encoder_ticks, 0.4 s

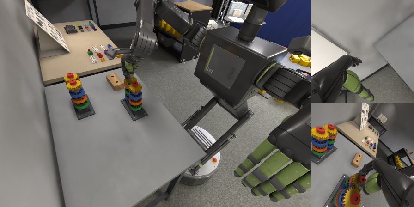R joints 127 23 -121 97 -75 106 -29, 458 -193 180, 0 -1 -100, -1 -100 1, 13, tips 15 32 124, 23 56 125, 6 64 125, -10 40 58, -21 40 53. L joints 117 71 -74 112 89 -97 40, 418 326 308, 0 0 -100, -100 0 0, 96, tips 15 12 123, 21 -106 124, 4 -106 125, -13 -107 122, -28 -104 102. Torso joints 337. Base. Camera 669 310 565, -42 -57 -71, -84 53 7
3492,2309,673,3156,1191,3259,1716,13,15,32,124,23,56,125,6,64,125,-10,40,58,-21,40,53,3379,2856,1204,3319,3066,943,2506,96,15,12,123,21,-106,124,4,-106,125,-13,-107,122,-28,-104,102,337,0,0,2048

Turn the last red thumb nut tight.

3438,2259,621,2914,1461,3346,2096,0,15,43,121,23,53,124,6,55,122,-10,41,57,-21,41,52,3379,2856,1204,3320,3066,943,2507,96,15,12,123,21,-106,124,4,-106,125,-13,-107,122,-28,-104,102,338,0,0,2048
